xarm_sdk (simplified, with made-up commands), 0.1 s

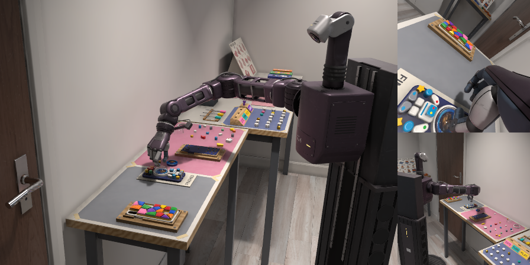R 527 -258 879, 0 1 -100, 60 80 1, 17, tips 14 18 90, 14 61 91, 5 36 62, -8 34 55, -17 33 50. Base. Camera 735 1097 1500, -23 -91 -34, -97 23 3
arm.set_servo_cartesian([527.4, -257.7, 879.1, 179.6, -0.2, 143.2])
arm.set_gripper_position(182)
arm.move_thumb(13.7, 18.5, 90.4)
arm.move_index(14.3, 60.5, 91.5)
arm.move_middle(5.3, 36.1, 62.1)
arm.move_ring(-8.0, 33.6, 55.3)
arm.move_little(-17.4, 32.6, 50.1)
base.move(0.0, 0.0, 0.0)

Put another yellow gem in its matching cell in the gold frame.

arm.set_servo_cartesian([505.2, -315.1, 879.4, 180.0, 0.0, 142.7])
arm.set_gripper_position(184)
arm.move_thumb(13.7, 18.7, 90.4)
arm.move_index(14.3, 60.6, 91.4)
arm.move_middle(5.3, 36.2, 62.2)
arm.move_ring(-8.0, 33.5, 55.3)
arm.move_little(-17.2, 32.5, 50.1)
base.move(-0.1, -0.3, 0.0)
